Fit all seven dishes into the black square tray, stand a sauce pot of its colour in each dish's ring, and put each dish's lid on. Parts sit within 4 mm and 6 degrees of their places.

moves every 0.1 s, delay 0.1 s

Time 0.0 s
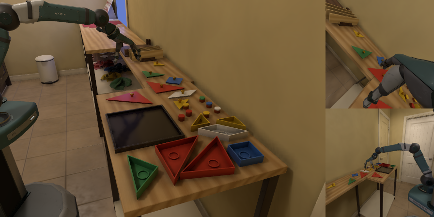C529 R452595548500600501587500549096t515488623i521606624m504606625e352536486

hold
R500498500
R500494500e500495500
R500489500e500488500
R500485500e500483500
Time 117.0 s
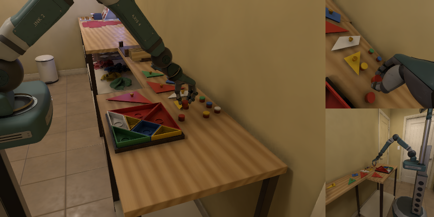C529 R517616475501600501588499547022t515527625i521563626m504564626e442497430

R446499494499496501500t500509498i500495499
R445501494500496501500
R445501494500495501500
R445501494500495501500
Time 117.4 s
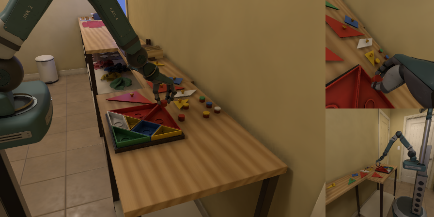C529 R493616472501600500585499553021t515527625i521563626m504564626e431488428

R449500494500495501500
R455501496500495501500
R468506498500496501500
R481511499500497501500
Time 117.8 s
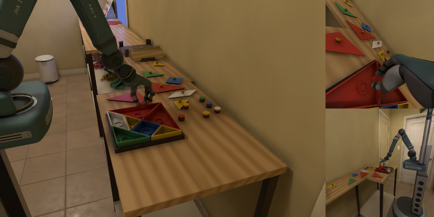C529 R476616469500600500581499558021t515527625i521563626m504564626e424484427

R492508501t500507498
Rt500506499i500497499
R499500500
Rm500498499
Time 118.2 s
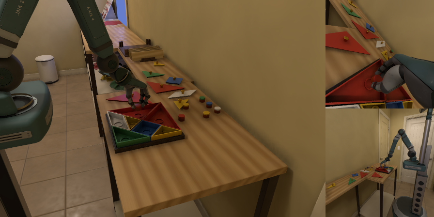C529 R472619469500600500580500560022t515527625i521563626m504564626e424485428

Rt501507498
hold
R500500500500500500500
hold
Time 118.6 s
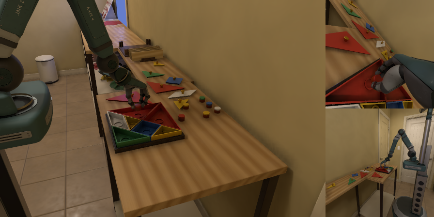C529 R472619469500600500580500560021t515528624i522563626m504565626e424485428

hold
R499506500
R498513500
R499514500
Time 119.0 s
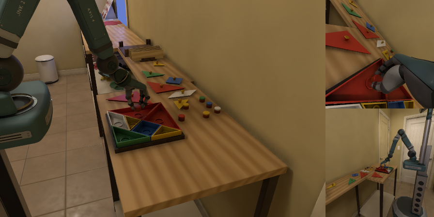C529 R472621469500600500580500560021t515528624i522563626m504565626e426486430

R500512500
R500510500
R500508500
hold
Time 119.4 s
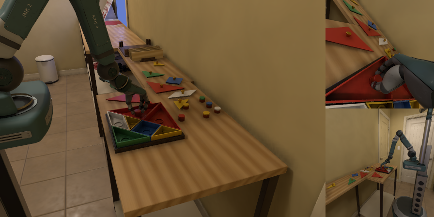C529 R472626469500600500580500560021t515528624i522563626m504565626e430489433

hold
R500500499
hold
Rt500505499
Rt500502500i500499500m500499500
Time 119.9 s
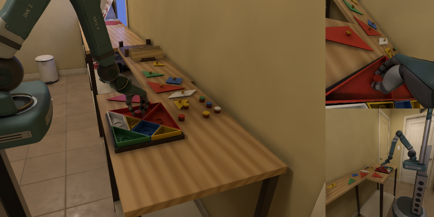C529 R472626469500600500580500560021t515528624i522563626m504565626e430490433

Rt500499500i500501500m500501500
Rt500497500i500503500m500504500
Rt500495500i500505500m500506500
Rt500494500i500508500m500506500
